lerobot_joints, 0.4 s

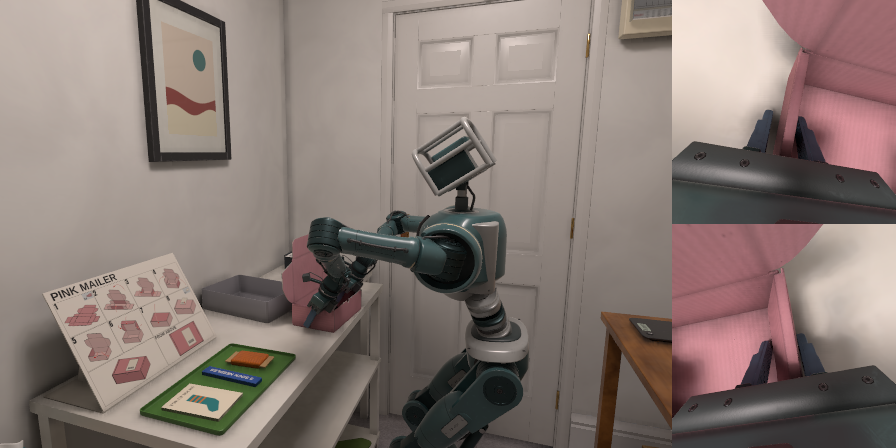R joints 88 38 -108 119 -134 73 -84, 467 -122 24, 52 0 -85, -5 -100 -3, 36. L joints 105 26 -127 113 -125 56 -82, 486 94 24, 51 -4 -86, -9 -100 0, 32. Torso joints 328. Base. Camera -57 1318 574, 34 -93 -17, -94 -34 -1
{"right_j1.pos": 87.6, "right_j2.pos": 38.2, "right_j3.pos": -107.8, "right_j4.pos": 119.1, "right_j5.pos": -134.0, "right_j6.pos": 72.8, "right_j7.pos": -84.4, "right_grip.pos": 33, "left_j1.pos": 105.1, "left_j2.pos": 25.8, "left_j3.pos": -127.2, "left_j4.pos": 113.2, "left_j5.pos": -125.1, "left_j6.pos": 55.9, "left_j7.pos": -81.9, "left_grip.pos": 29, "t1.pos": 327.6, "forward.pos": 0.0, "left.pos": 0.0, "turn_left.pos": 0.0}

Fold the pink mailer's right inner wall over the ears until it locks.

{"right_j1.pos": 87.3, "right_j2.pos": 38.2, "right_j3.pos": -108.6, "right_j4.pos": 119.0, "right_j5.pos": -135.1, "right_j6.pos": 74.3, "right_j7.pos": -83.5, "right_grip.pos": 8, "left_j1.pos": 112.1, "left_j2.pos": 27.3, "left_j3.pos": -124.8, "left_j4.pos": 115.9, "left_j5.pos": -117.7, "left_j6.pos": 57.8, "left_j7.pos": -85.2, "left_grip.pos": 82, "t1.pos": 328.2, "forward.pos": 0.0, "left.pos": 0.0, "turn_left.pos": 0.0}
